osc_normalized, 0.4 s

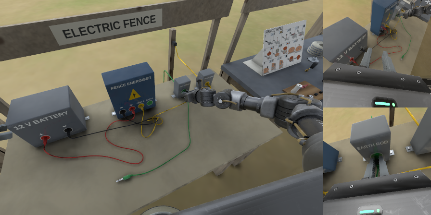R 706 -315 58, 80 15 -58, 18 -98 0, 12. L 458 374 299, 50 -64 -58, -79 -61 -1, 30. Base. Camera 125 -19 681, 62 -16 -77, -25 -97 0

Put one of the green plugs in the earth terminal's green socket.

[0.000, 0.000, 0.000, 0.000, 0.000, 0.000, 0.45, 0.000, 0.000, 0.000, 0.000, 0.000, 0.000, 0.45, 0.000, 0.000, 0.000]
